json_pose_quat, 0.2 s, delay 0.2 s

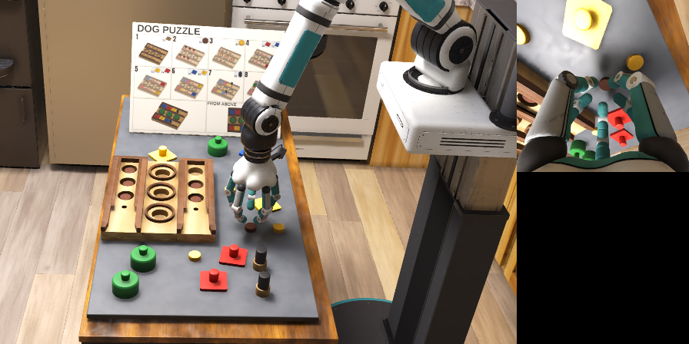R 490 195 64, 0 0 -100, 10 100 0, 36, tips 0 -26 146, 25 -8 146, 16 21 147, -16 21 147, -25 -8 147. Base. Camera 663 1519 1033, -11 -83 -54, -99 8 9
{"arm": {"position": [0.490, 0.195, 0.064], "rotation": [0.001, 0.049, 0.999, -0.001], "gripper": 0.036, "thumb": [0.000, -0.026, 0.146], "index": [0.025, -0.008, 0.146], "middle": [0.016, 0.021, 0.147], "ring": [-0.016, 0.021, 0.147], "little": [-0.025, -0.008, 0.147]}, "base": [0.000, 0.000, 0.000]}

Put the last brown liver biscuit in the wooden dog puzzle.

{"arm": {"position": [0.485, 0.199, 0.049], "rotation": [0.000, 0.049, 0.999, 0.001], "gripper": 0.037, "index": [0.026, -0.008, 0.146], "middle": [0.016, 0.022, 0.146], "ring": [-0.016, 0.022, 0.147], "little": [-0.026, -0.009, 0.146]}}
